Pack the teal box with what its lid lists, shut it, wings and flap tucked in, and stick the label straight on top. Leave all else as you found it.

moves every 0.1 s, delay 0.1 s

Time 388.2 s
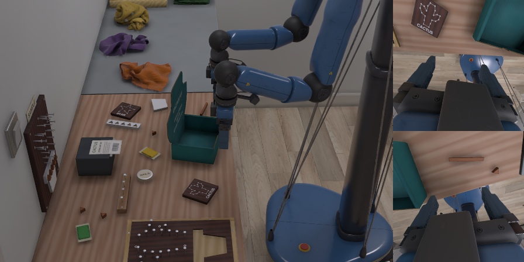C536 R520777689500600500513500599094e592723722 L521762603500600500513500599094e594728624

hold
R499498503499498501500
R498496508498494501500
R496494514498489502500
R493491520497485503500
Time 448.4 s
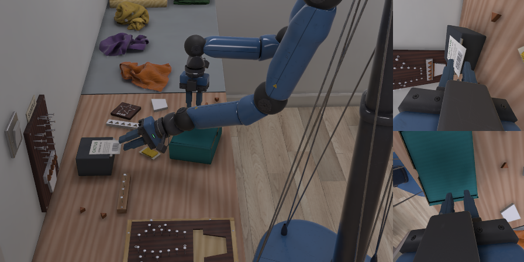C536 R496770658497599487403500524024e578710671 L435776617409541499541591500022e549711586

L489501500
L495500499
hold
L501500500
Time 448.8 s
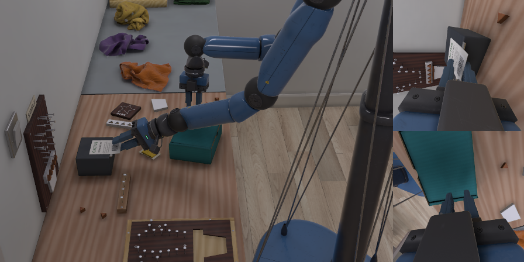C536 R496770658497599487403500524024e578710671 L431777617409541499541591500022e545710587

hold
L500500500500500500494
L500500500
hold
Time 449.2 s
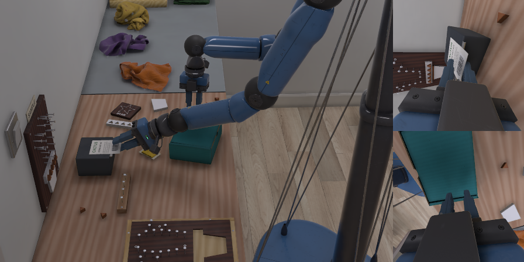C536 R496770658497599487403500524024e578710671 L431777617409541499541591500022e545710587

hold
hold
L500499500500500500494
hold
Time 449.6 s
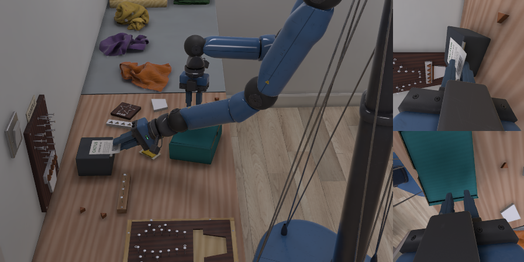C536 R496770658497599487403500524024e578710671 L431777617409541499541591500010e545710587

L500500500500500500497
hold
L501500500500500500497
hold
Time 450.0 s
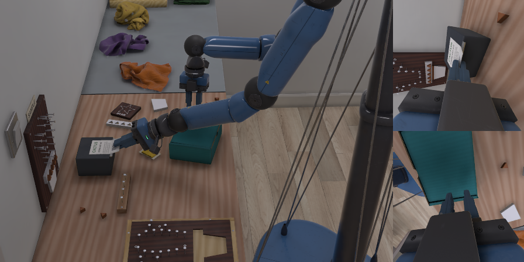C536 R496770658497599487403500524024e578710671 L431777617409541499541591500000e545710587

L501501500
hold
hold
L502492500
L504481500
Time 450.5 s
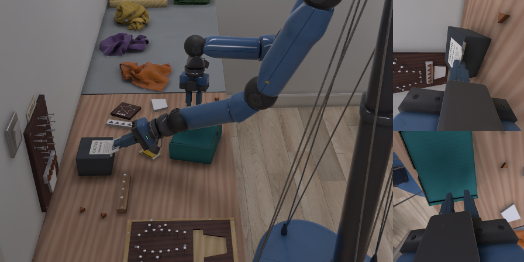C536 R496770658497599487403500524024e578710671 L431777617409541499541591500000e546710587

L510472501
L516467504500501501500
L528472508500502501500
L540481513500502501500
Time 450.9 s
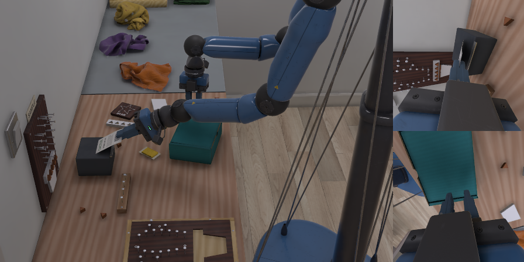C536 R496770658497599487403500524024e578710671 L435766618409541500541591500000e555714583

L547489516500502501500
L549495516500503501500
L550500516500504501500
L550503517500504501500
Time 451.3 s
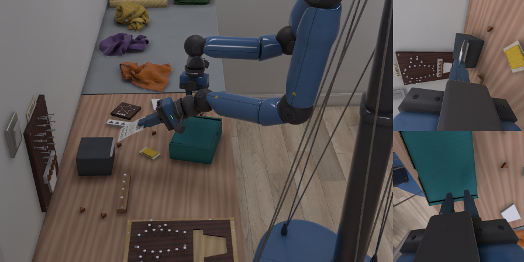C536 R496770658497599487403500524024e578710671 L457761625408540504540592498000e574717574

L549504517500505500500
L549506517500506500500
L550508518500506500500
L549509518500506500500
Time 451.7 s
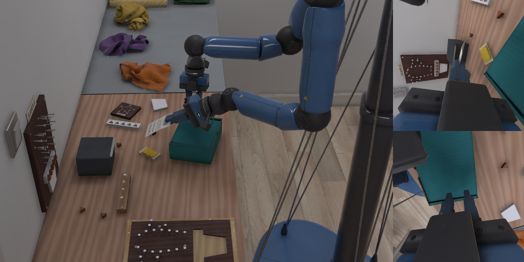C536 R496770658497599487403500524024e578710671 L479763632409540511540592495000e581716565

L547508517500507500500
L543508516500507500500
L533506513500505500500
L522504510500504500500
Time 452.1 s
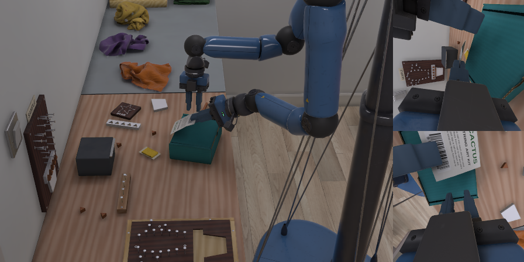C536 R496770658497599487403500524024e578710671 L499766639411541519540591491000e582716558

L511502506
hold
hold
hold
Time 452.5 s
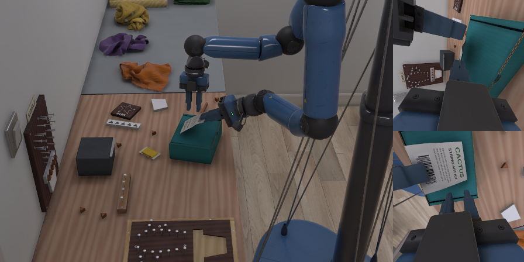C536 R496770658497599487403500524024e578710671 L503767640411541522539591490000e581715557

L502507500
R500500498 L503515500
R498501490 L504518499
R497503480 L505518499
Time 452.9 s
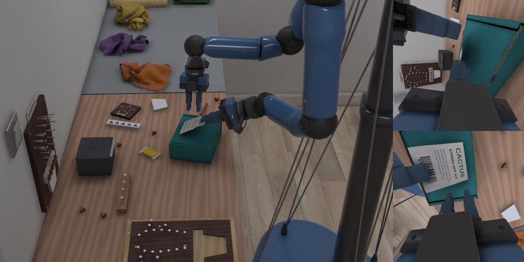C536 R496770657497599487403500524024e578710671 L504770640411541522539591490000e581716558

R495508469 L505517499
R494513463 L504516498
R496518474500499500500 L503510499
R499522490 L501503500
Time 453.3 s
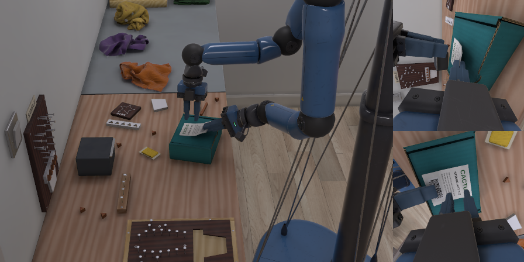C536 R494774644497599487403500524024e574708666 L506779640411540522539591490000e580716561

R500519499
R501512501
R500505501
hold
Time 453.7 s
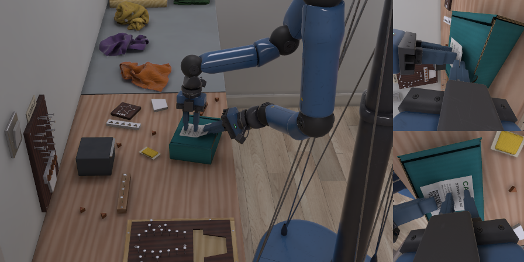C536 R494780642497599487403500524024e573707666 L506779640411541522540591490000e580716561

hold
L499500500500500500500
hold
L500500500
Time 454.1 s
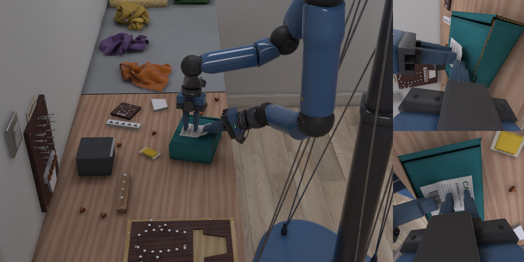C536 R494780642497599487403500524024e572707666 L506779640411541521540591490000e580716561

hold
L499500500
hold
hold
hold
L499500500500500500512
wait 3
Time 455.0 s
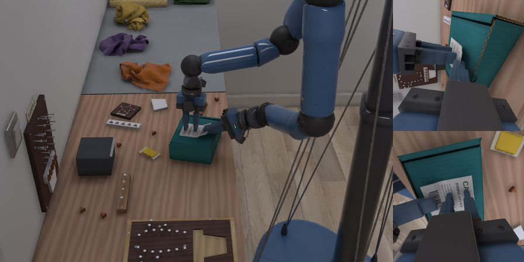C536 R494780642497599487403500524024e572707666 L506779640411541522540591490000e580716561

hold
hold
L503503499
R501505501500500502500 L509499498
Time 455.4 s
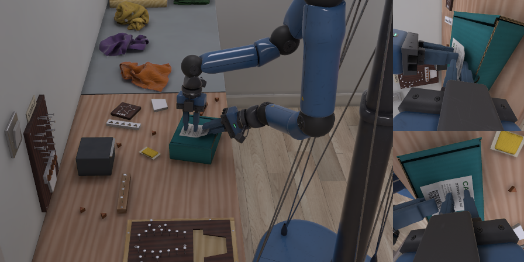C536 R494780643497599487403500524024e572707666 L505778640411540521539592490011e580716561

R500505501500500504500 L515495495
R499506502501500505500 L519491491
R501506501501500504500 L517487487
R501507501501500503500 L509482474
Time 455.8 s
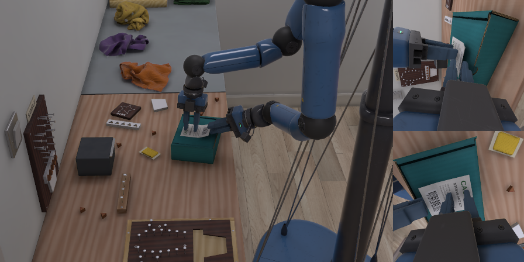C536 R494780642493599487403496524024e575709666 L511776638411541522539591490012e580715556

R502505501 L502478461
R506496500 L499477455
R511489498 L499477457
R517494496 L500481466
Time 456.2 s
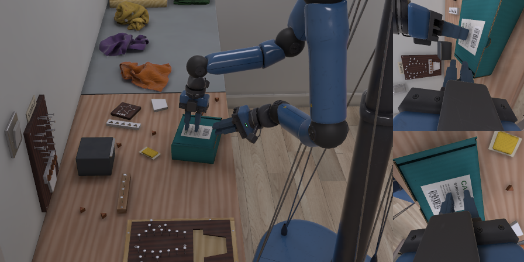C536 R495779642490599488403493524024e579711666 L513766621412541522540591490012e588709536

R523506495 L501487477
R515511497 L501493489
R505511500
R500507501
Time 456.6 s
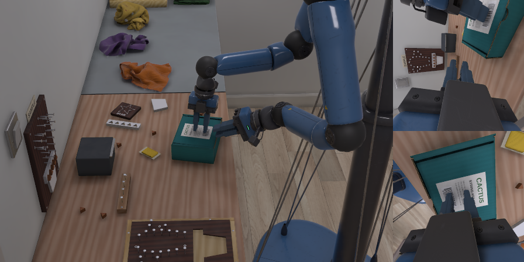C536 R502781641490599489403493524024e585712667 L514761612411541522540591490012e592705531

hold
hold
hold
hold
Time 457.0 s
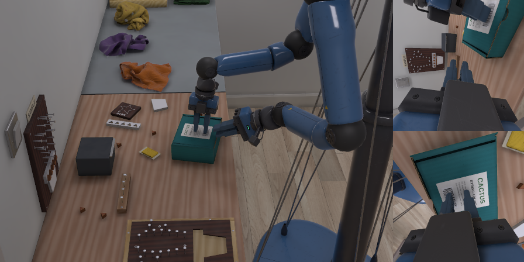C536 R502781641490599488403493524024e585712667 L513761612411541522540591490012e592706531

hold
L498501500
L497501500
hold
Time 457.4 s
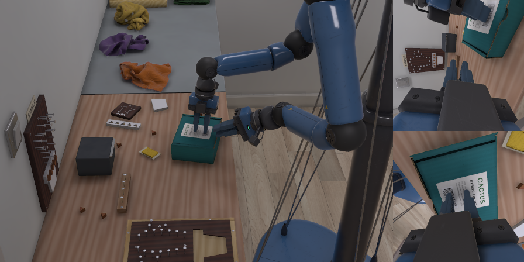C536 R502781641490599488403493524024e584712667 L513761612411541522539591490012e592706531

hold
R500504501500500500536 L499500500500500500540
R500494501 L499500500500500500540
R500481503 L499500500500500500540
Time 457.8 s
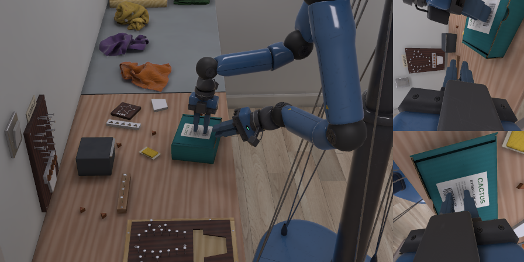C536 R502781641490599489403493524024e584712667 L513761612411541522539591490012e592706532

R503469516 L500500500500500500540
R508466531 L501500500500500500540
R511472542 L502499500500500500535
R511479546
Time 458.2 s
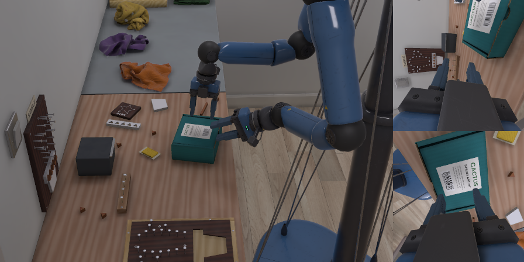C536 R505767652490599488403493524060e590714671 L513761612411541522540591490052e592706531

R510486540 L500500501
R507491528
R503496514
R500498504
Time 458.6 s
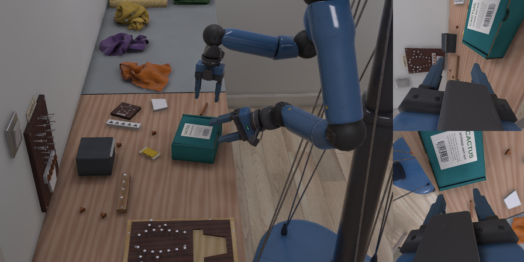C536 R508763665490599488403493524060e593715673 L513761613411541522540591490060e592706531

L500500499
hold
hold
hold
hold
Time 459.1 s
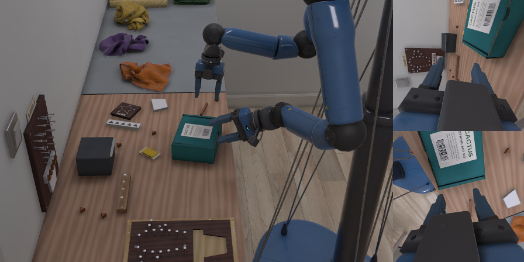C536 R508762665490599488403493524060e593715673 L513761612411541522540591490060e592706531

hold
hold
L501500500
hold
hold
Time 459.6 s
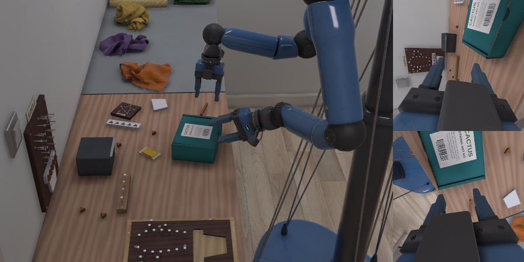C536 R508762665490599488403493524060e593715673 L513761612411541522540591490060e592706531

hold
hold
hold
hold
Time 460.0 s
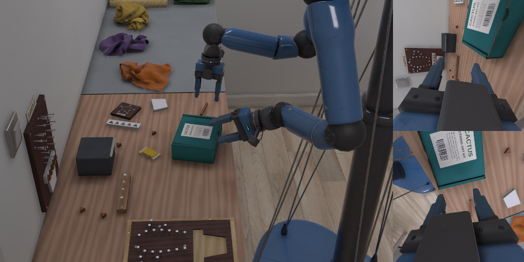C536 R508762665490599488403493524060e593715673 L513761612411541522540591490060e592706531

hold
hold
hold
hold
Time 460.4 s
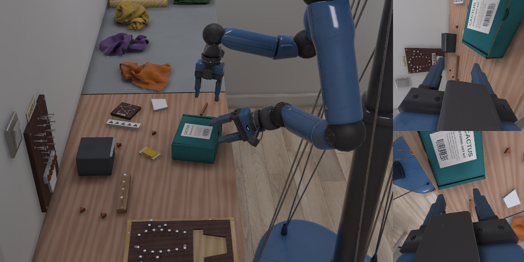C536 R508762665490599488403493524060e593715673 L513761612411541522540591490060e592706531

done
